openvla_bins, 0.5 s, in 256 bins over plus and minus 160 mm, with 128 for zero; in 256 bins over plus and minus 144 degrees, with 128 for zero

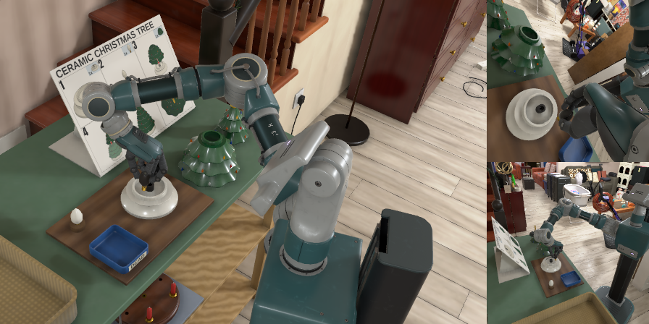R -233 31 1382, -13 81 58, 99 12 6, 19, tips 15 29 124, 24 61 125, 6 65 125, -10 43 56, -22 42 51. Camera 1075, 11 -75 -65

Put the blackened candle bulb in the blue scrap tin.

100 197 67 112 134 137 11 128 128 128 128 128 128 128 128 128 128 128 128 128 128 128
